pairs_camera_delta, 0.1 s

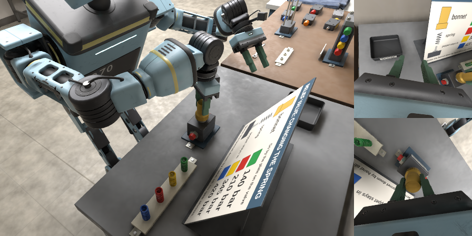R 81 -34 786, 3 72 70, -36 -64 68, 35. L 278 -176 828, 40 92 -4, -87 36 -33, 44. Base. Camera 646, -4 -72 -69

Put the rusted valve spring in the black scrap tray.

R: position x=+0 y=-2 z=-2 rotation rx=+0.0 ry=+0.1 rz=+0.1 grip=-35 | L: position x=+0 y=+0 z=+0 | base forward=+0 left=+0 turn_left=+0.0
